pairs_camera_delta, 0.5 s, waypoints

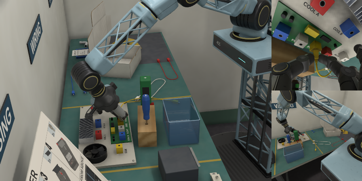R -68 98 1511, 38 53 76, -68 -39 62, 5, tips 0 -17 174, 30 95 176, 0 12 177, -30 95 176. Base. Camera 893, -5 -87 -49

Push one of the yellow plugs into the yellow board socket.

position x=+1 y=+9 z=+6 grip=-5 thumb thumb_x=+0 thumb_y=+35 thumb_z=-20 index index_x=+0 index_y=-1 index_z=+0 middle middle_x=+0 middle_y=-53 middle_z=-41 ring ring_x=+0 ring_y=-1 ring_z=+0 | base forward=-1 left=+0 turn_left=+0.0
